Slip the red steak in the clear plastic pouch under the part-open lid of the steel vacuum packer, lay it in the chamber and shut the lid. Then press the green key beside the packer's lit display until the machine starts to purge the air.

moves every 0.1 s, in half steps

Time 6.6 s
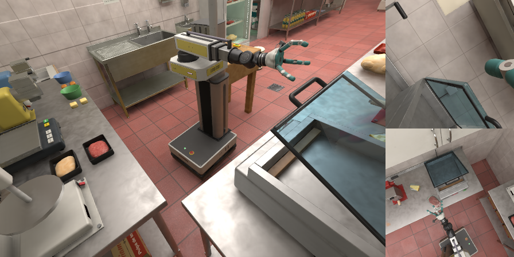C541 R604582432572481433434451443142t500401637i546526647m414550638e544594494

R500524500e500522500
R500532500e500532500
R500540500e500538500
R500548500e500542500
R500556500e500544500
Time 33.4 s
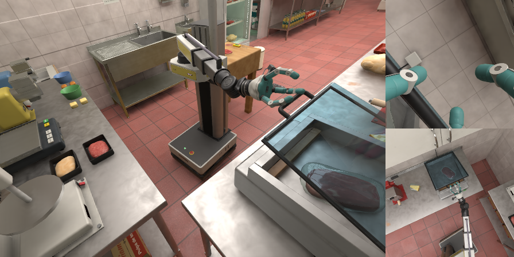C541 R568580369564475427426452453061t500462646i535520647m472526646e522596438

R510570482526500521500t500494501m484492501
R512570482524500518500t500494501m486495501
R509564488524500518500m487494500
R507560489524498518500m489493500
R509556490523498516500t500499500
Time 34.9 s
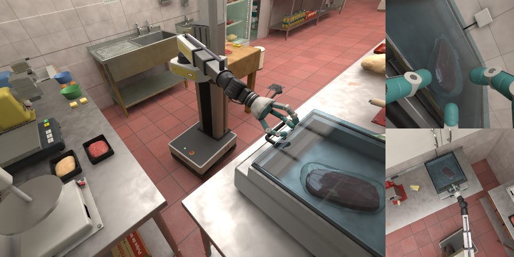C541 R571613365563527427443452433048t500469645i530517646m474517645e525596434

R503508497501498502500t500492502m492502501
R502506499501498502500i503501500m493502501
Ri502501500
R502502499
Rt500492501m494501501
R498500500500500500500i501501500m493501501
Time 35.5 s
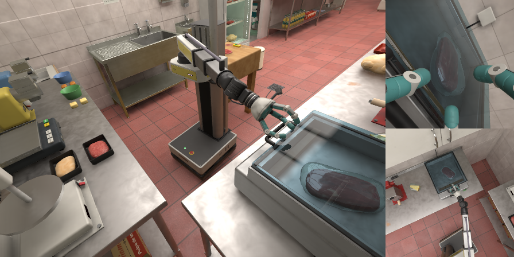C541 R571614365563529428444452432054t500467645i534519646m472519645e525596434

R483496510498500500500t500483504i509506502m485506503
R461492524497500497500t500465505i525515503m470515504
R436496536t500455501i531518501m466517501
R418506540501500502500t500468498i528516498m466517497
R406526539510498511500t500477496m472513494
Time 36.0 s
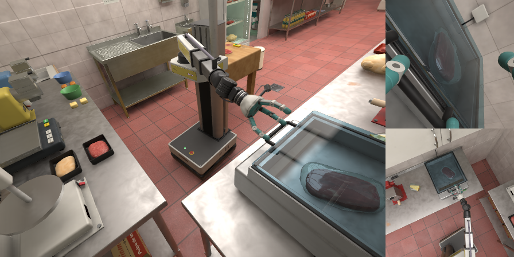C541 R560612371563526427441454433118t500441652i563537649m442536650e515596441

R402552532515498522500t500472493i508504498m482507495
R414560514521502524500t500490497m496501499
R431564506527502525500t500498499m503498501
R434568499529504523500t500503501
R438566500531504524500
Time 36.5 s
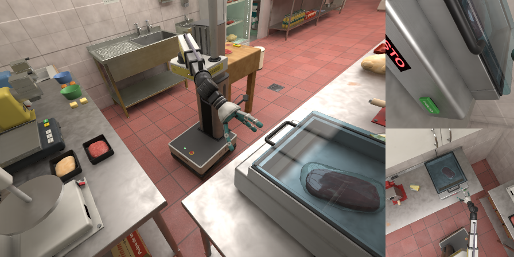C541 R537629375554552434450457425142t500416646i571541647m428541646e500597441

R443562505531504524500
R452560505531504524500
R464556506531502524500
R470552507531500524500
R473548508531500524500
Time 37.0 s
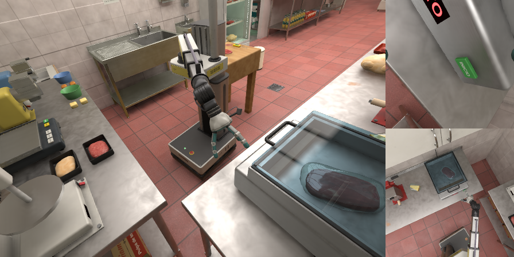C541 R524645377538579451456469416142t500418647i571541647m429541647e498596432

R475542510529500523500
R474536512530500522500
R472532514532500522500
R474526512530500522500
R479520509526500521500
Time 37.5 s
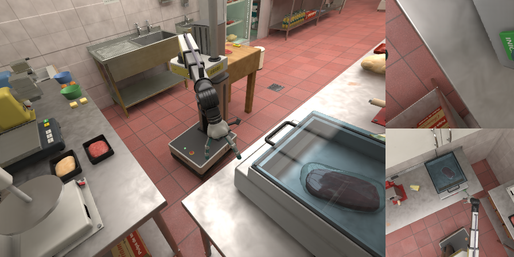C541 R516655381519595475461484409142t500418647i571541647m429541647e501596421

R489516502522500518500
R498510493520500513500
R506506485514500510500
R510502482509500506500
R512502482
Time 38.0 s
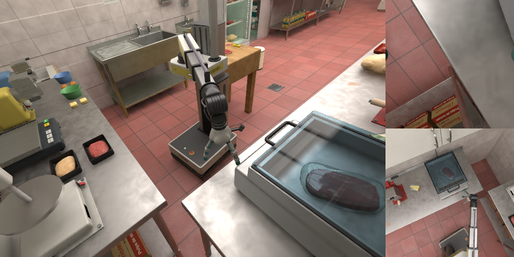C541 R515657379508599490462494408142t500418647i571541647m429541647e507596410

R512500482
R512500486
R511500488
R511500488
R509500490i505503498
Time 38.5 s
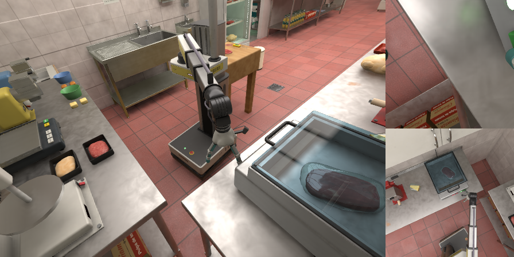C541 R518657376508599490462494408142t500418647i566538649m429541647e509596407

R506500491i507504497
Ri510506496
Ri512507495
Ri513508494
R500500498i514509493
R491500510i516509492
R481500526i516510492
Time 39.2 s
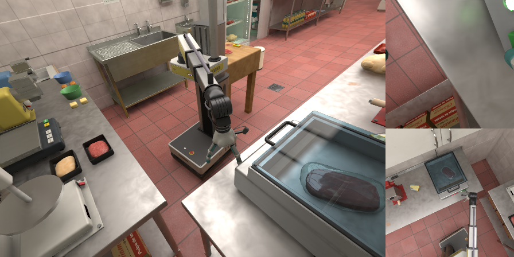C541 R518658376508599491462494408142t500418647i567539648m429541647e509596407

R469498544i515509492
R461500552
R461500552i496497502
R464500547i491495505
R472500539i491495505
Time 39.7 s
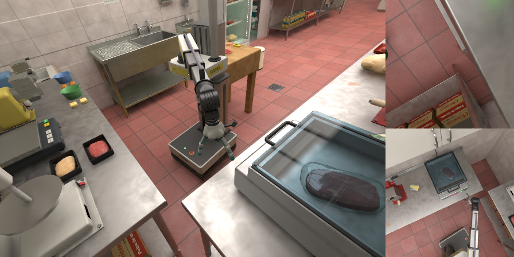C541 R508657388508599490462494408142t500418647i577544644m429541647e500596420

R478500530
R488500516
R495500505
hold
hold
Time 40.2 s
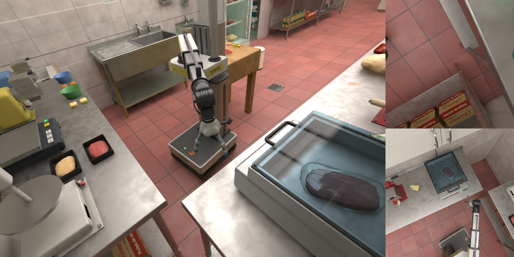C541 R505657392508599490462494408142t500418647i572542646m429541647e498596424

hold
hold
hold
hold
hold
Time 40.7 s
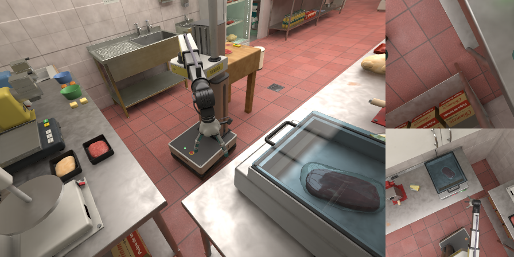C541 R505657392508599490462494408142t500418647i572542646m429541647e498596424

done
